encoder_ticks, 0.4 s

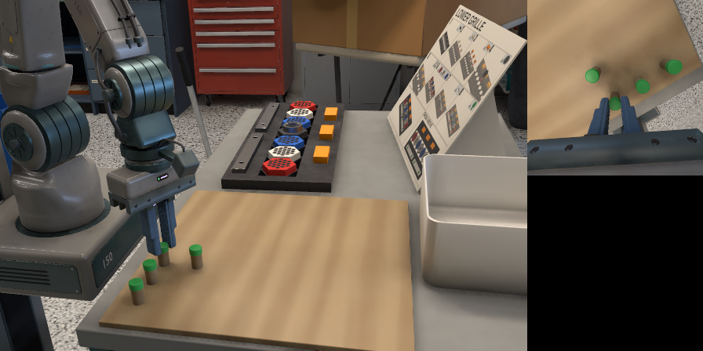R joints 16 4 -17 138 2 38 -4, 321 -165 876, 0 0 -100, -50 -86 0, 16. Torso joints 425. Camera 624 -800 1276, -21 89 -41, 98 21 -5
2227,2094,1854,3622,2069,2476,2002,16,425

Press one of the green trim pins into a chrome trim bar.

2209,2032,1867,3601,2041,2556,2056,0,425
